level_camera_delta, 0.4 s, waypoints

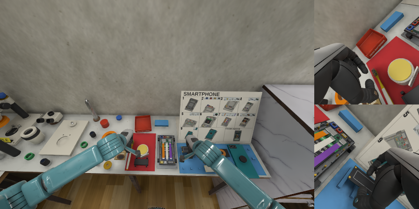R 166 612 285, 1 100 -1, 1 1 100, 18, tips 17 24 107, 18 68 108, 6 45 62. L -134 566 289, 0 100 0, -3 0 -100, 8, tips 17 -29 106, 18 -61 108, 6 -44 74. Base. Camera 646, 0 70 72, 100 0 0

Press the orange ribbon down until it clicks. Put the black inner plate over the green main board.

R403497546500501501485t500505498i501494498m500500500 L497500499500500500496t500496500i499501500m500500501 B500500500
